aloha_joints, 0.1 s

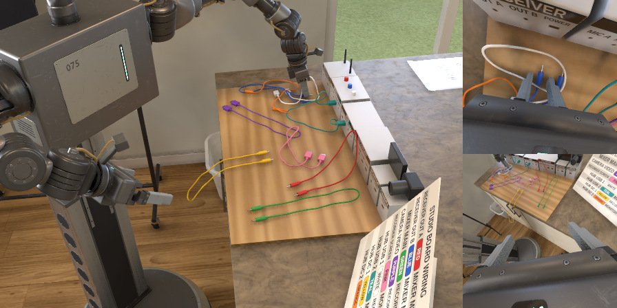R joints -50 130 43 130 -14 18 88, 432 -145 357, 5 75 -66, 100 -6 0, 110. L joints 75 97 -125 75 -29 7 -60, 219 804 37, 17 16 -97, 69 -72 0, 28. Torso joints 914. Base. Camera 1078 -603 1028, -52 59 -62, 77 63 -6
[1.312, 1.692, -2.190, 1.311, -0.503, 0.116, -1.054, 0.25, -0.869, 2.267, 0.753, 2.261, -0.249, 0.316, 1.537, 1.00, 0.914, 0.000, 0.000, 0.000]

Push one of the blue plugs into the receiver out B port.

[1.296, 1.667, -2.232, 1.296, -0.446, 0.124, -1.025, 0.25, -0.869, 2.267, 0.753, 2.262, -0.249, 0.316, 1.537, 1.00, 0.914, 0.000, 0.000, 0.000]
